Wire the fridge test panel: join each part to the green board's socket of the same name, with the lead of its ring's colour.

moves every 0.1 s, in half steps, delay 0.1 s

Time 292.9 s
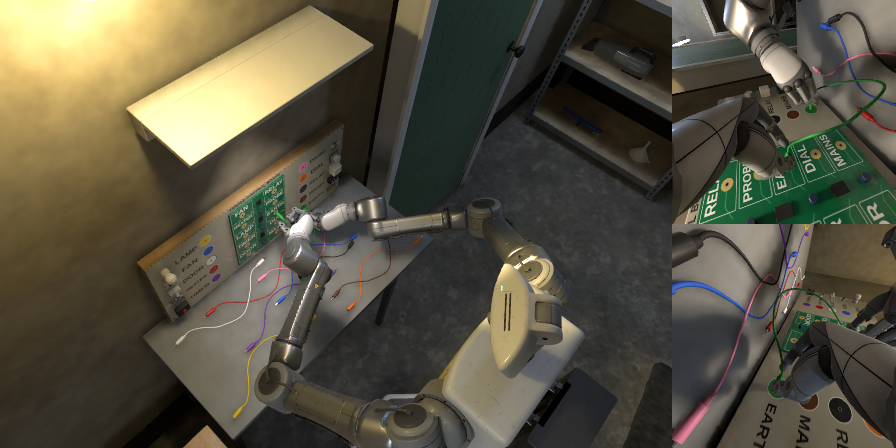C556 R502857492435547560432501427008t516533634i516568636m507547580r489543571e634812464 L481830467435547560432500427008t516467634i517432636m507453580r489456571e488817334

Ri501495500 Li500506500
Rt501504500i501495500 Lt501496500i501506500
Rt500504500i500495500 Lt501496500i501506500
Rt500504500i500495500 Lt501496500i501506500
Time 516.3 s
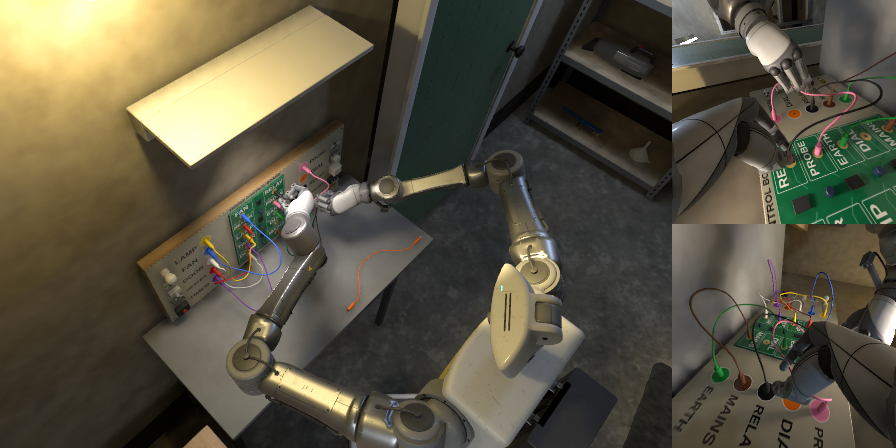C556 R508824486435547560432500427009t516532634i516568635m507547580r489543571e640774477 L481802468435547560432500427000t517460635i518441636m507453580r489457571e473784336

L495500501t501486495m500500497r500500497
L491502504t501487495m500500497r500500497
L488502504t501487496m500500497r500500497
L483502506t501487496m500500497r500500497
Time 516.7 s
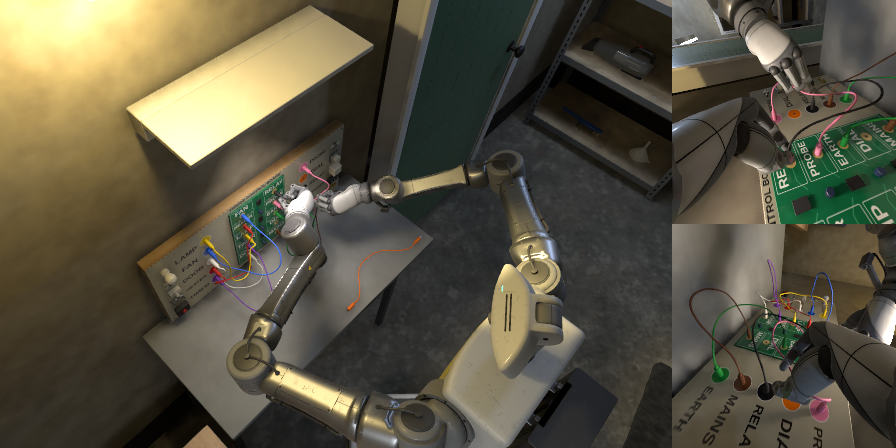C556 R509823486435547560432500427009t516532634i516568635m507547580r489543571e640775477 L481802468435547560432500427000t517459634i518442636m507453575r489456567e473784336

L479504508t501487496m500500497r500499497
L480504507t501486496m500500497r500499497
Lt501486496m500500497
Lt501486496m500500497r500499498
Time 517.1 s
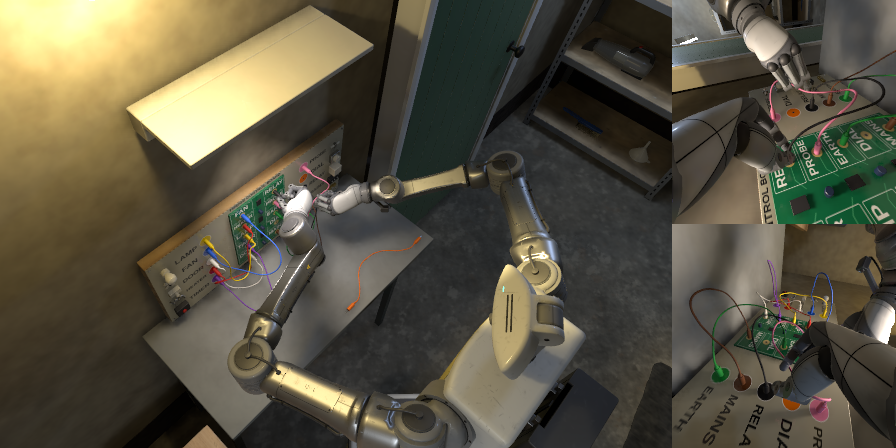C556 R509824486435547560432500427009t516532634i516568635m507547580r489543571e640775477 L480802469436547560432500427000t517460634i518443636m507453571r489456563e473784337

Lt501486495m500499498
Lt501486495m500499498r500499499
R500500496 L491500499t501488496i502513495m500499500
R505500491 L502496492t500496498i500504498m500501505r500501504e498494499
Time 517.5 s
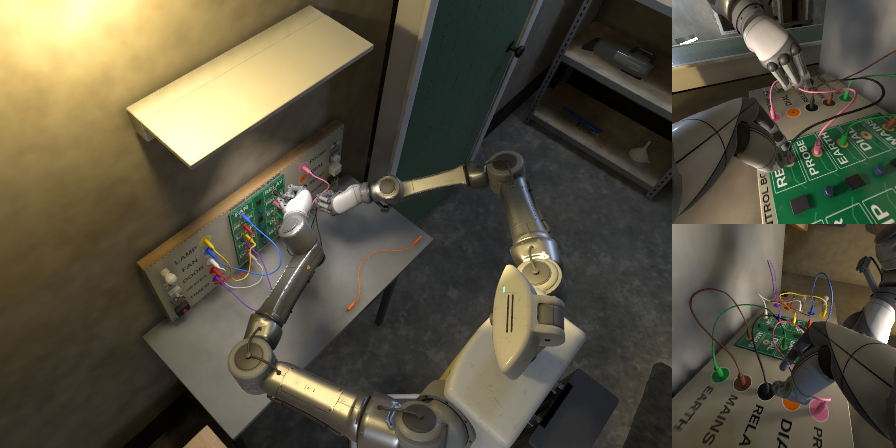C556 R509823486435547560432500427009t516532634i516568635m507547580r489543571e640775477 L480802469436547560432500427000t517459634i518442636m507452568r489454561e473784337

R513498487499500502500 L516492481503498499500t499505499i499493499m500499508r500500507
R521494480495500504500 L528490473505500496500t499508500i499490499m500501510r500501508
R527490474490500508500 L537488462510500492500t499508500i499489499r500501506
R531488472486500515500 L537488457514500488500t499505501i499493501m500501504r500502504
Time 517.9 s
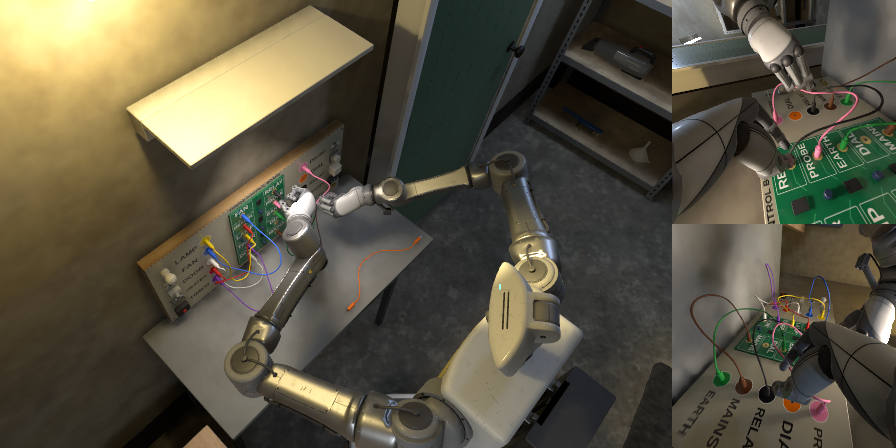C556 R511824483434547559432497427009t516532634i516568635m507547580r489543571e643775477 L484801466436547561432503427005t516465634i517435635m507452577r489455568e472785335

R530490474482500519500 L536490456520500482500t500501500i500498500
R528492480478500522500 L535490458524500479500
R529492482477500523500 L533490457525500478500t500499500i500501500
R532490482476502525500 L535492453526500476500
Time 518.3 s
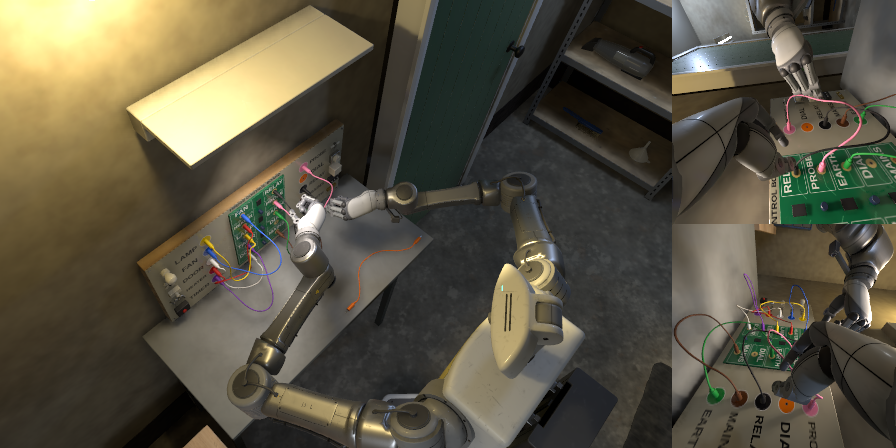C556 R518822478428546551434476429009t516532634i516568635m507547580r489543571e654791472 L492799457443546568434523429009t516467634i517432635m507453580r489457571e474798326

R541490482478506522500i500501500 L539494451524496479500i499499500
R551494481484510516500 L543500447516492484500t500501500
R563498480488514509500 L547506444509486489500
R575500480493518503500 L551514442501482494500
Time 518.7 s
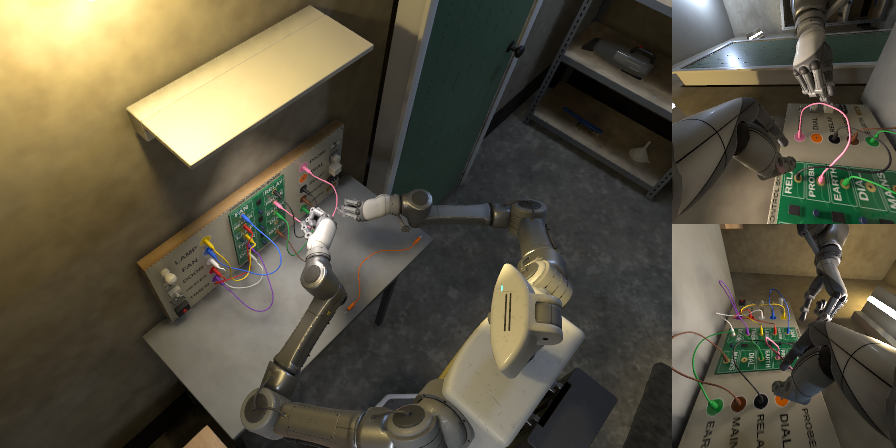C556 R528820474424544548435458437010t516532634i516569635m507547580r489543571e666809462 L501798446447544572441542431010t516468634i516431635m507453580r489457571e481816318

R587504480499522495500e575468487 L555520440495478497500
R594506479502526489500e578436498 L559526437490474501500
R597508479503528488500e574426497 L560528435487472502500
R598508480504528486500 L561528434485470502500
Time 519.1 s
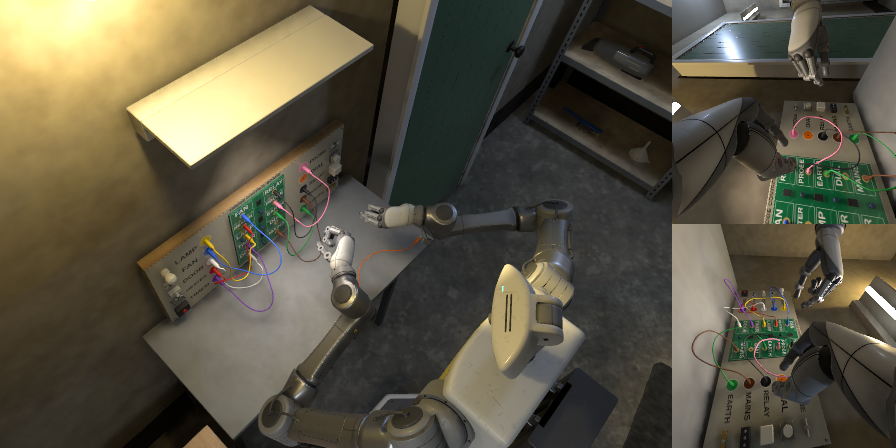C556 R547821471436548560423460450010t516532634i517569635m507547580r489543571e683803458 L512803433436547561454540421010t515468634i516431635m507453580r489457571e490828318

R598508480504528486500 L560530435485470502500
R597510481504528486500 L560532438485472502500e561534539
R588516485502528485500 L555536447485470502500e563530542
R577522492503530483500 L548542459483470501500
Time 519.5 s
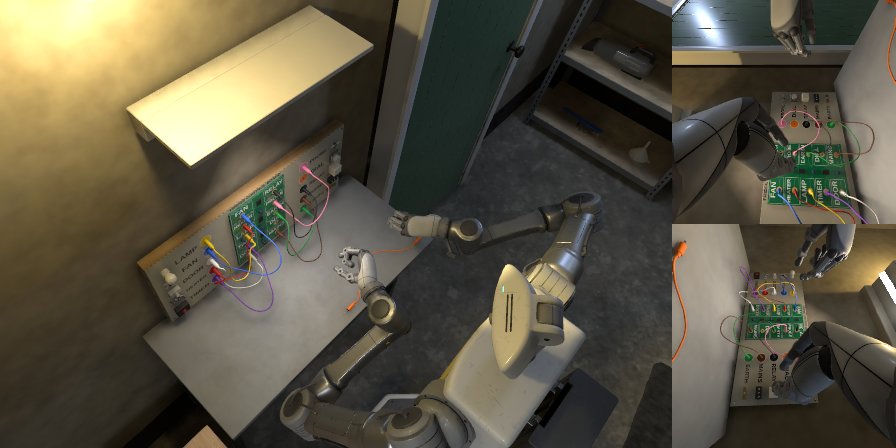C556 R569824467455552572411469466010t516532634i517569635m507547580r489543571e697789455 L524810419425551541472531409011t515468634i516431635m507453580r489457571e503837324

R563530500503530483500 L540552472482468503500
R550538506503532483500 L533560487482468503500
R537546513505532484500 L529568499482468503500
R526552518503532483500 L523574509483468501500
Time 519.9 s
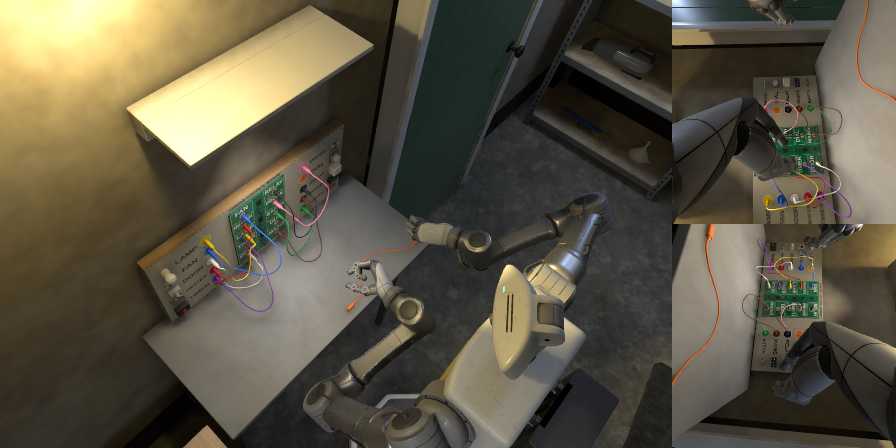C556 R583831469478554581403480487010t516532634i517569635m507547580r489543571e701787453 L532822413417554516493520402010t515468634i516431635m507453580r489457571e517843331

R523554521504534481500e465566500 L520576514483468501500
R521554520504534481500e461566500 L519578516483468501500
R520554521503534483500 L519576516483468501500
R522554522503534483500 L518576513483470501500e544496536
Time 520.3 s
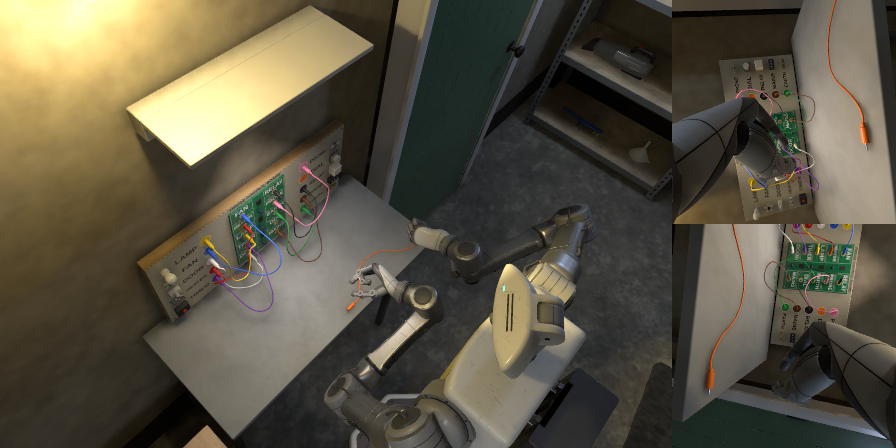C556 R590843474505553584401493511010t516532634i517569635m507547580r489543571e695800452 L536839416416552488518507402010t515468634i516431635m507453580r489457571e531846336

R516542516504526486500 L514558508488476500500e523490532
R506520506502512492500 L505526503
L501504498
hold
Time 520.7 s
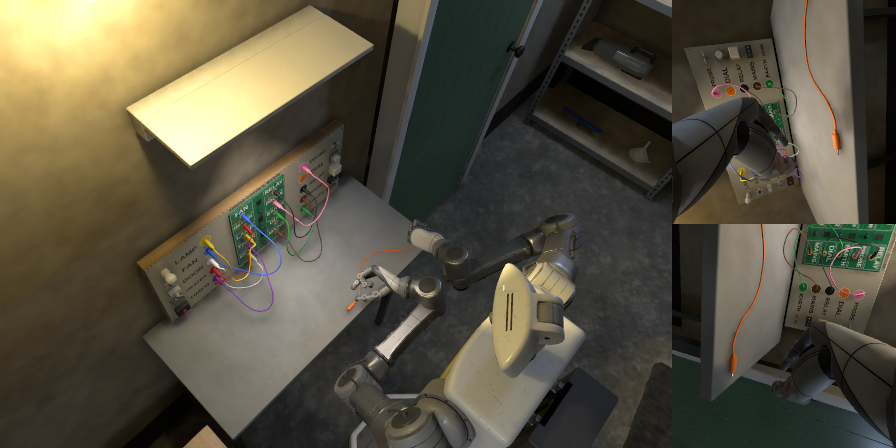C556 R593850477522551583403500525010t516532634i517569635m507547580r489543571e689810451 L538849417418550473532500405010t515468634i516431635m507453580r489457571e537846342

L500498496500500500500
hold
hold
hold
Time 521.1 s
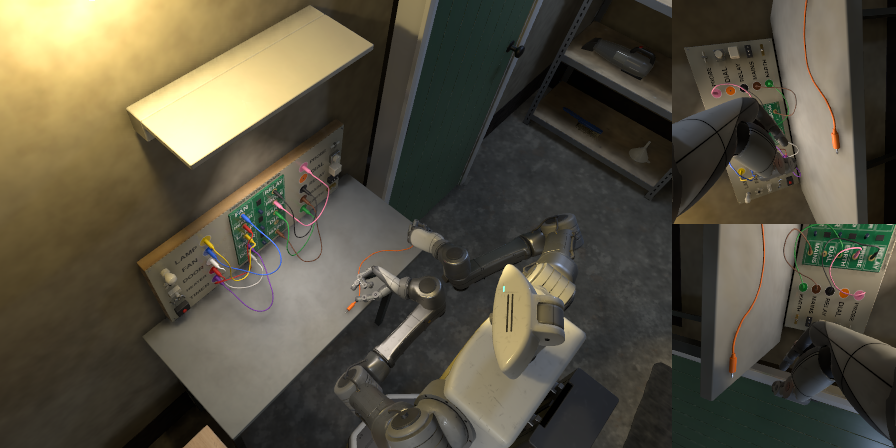C556 R593850477522551583403500525010t516532634i517569635m507547580r489543571e689810451 L538849417418551473532500405010t515468634i516431635m507453580r489457571e538846341

R499498497
R498500499 L497500501
R497502501 L496500502
L497500501
hold
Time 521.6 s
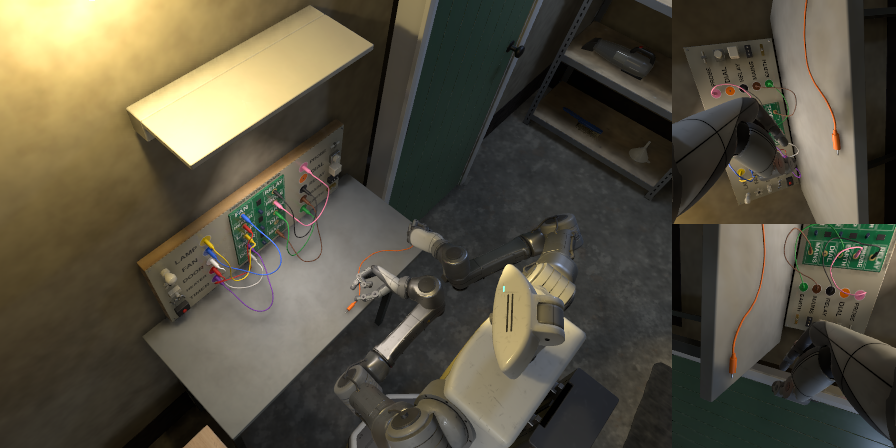C556 R593850478522551583403500525010t516532634i517569635m507547580r489543571e689810451 L538850417418551473532500405010t515468634i516431635m507453580r489457571e537845342

hold
hold
R499534497500496500500 L499536497500498500500e485494502
R500570500500492500500 L499574497500496500500e472488504
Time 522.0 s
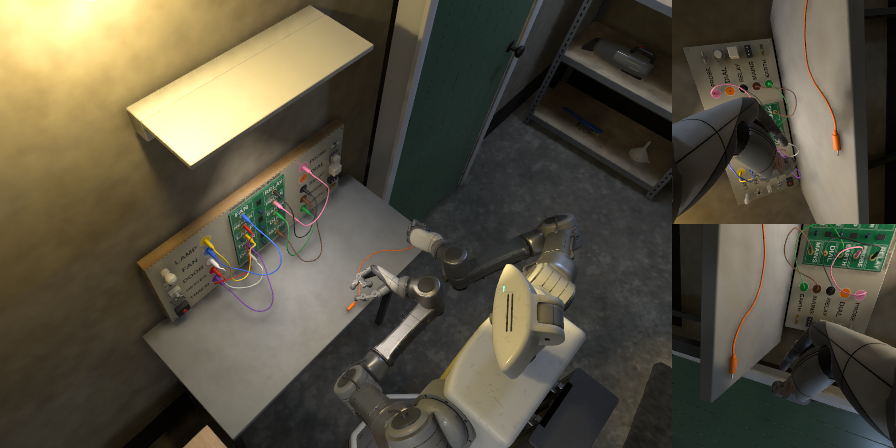C556 R593851478521551583403500525010t516532634i516569635m507547580r489543571e689810451 L538850418418551473532500405010t515468634i516431635m507453580r489457571e537846342

R500578500500492500500 L497582498500496500500e472488504
R501566498 L497570498501496498500e479488508
R502552497500498500500 L498554496e483490509
R502536497 L500536496e492496502
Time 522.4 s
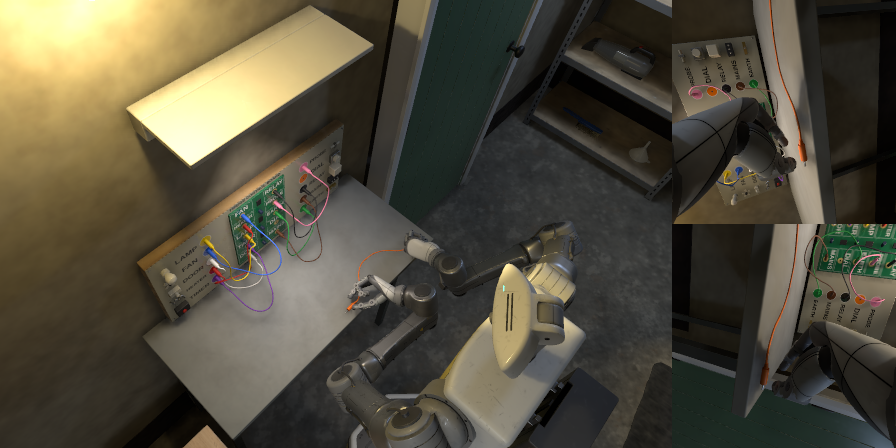C556 R593867478518551584402500521010t516532634i517569635m507547580r489543571e689815447 L537867418419550470535500406010t515468634i516431635m507453580r489457571e532843343

R499522497 L500522496
R499512497 L499512497
R499504497 L501504498
L501502498t500498500
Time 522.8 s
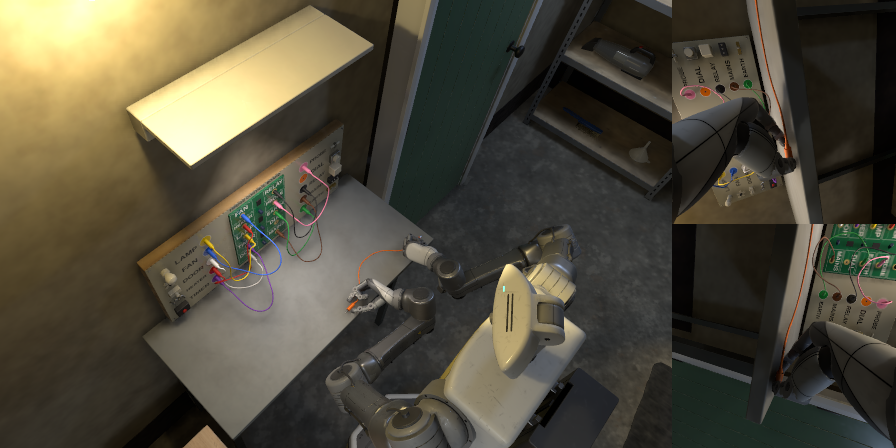C556 R593872478518551584402500521010t516532634i516569635m507547580r489543571e689817445 L537872417419550470535500406011t515469634i516431635m507453580r489457571e531843343

R501500498 Lt501493499i501505499m499500499r500499499
Rt500501500i500499500 Lt501487497i502510497m500500496r500500497
Rt501505500i501496500 Lt502480494i503517495r500500497
Lt502480494i503516495m500500497r500500497
Rt501505500i501494500 Lt501483494m500500497r500500497
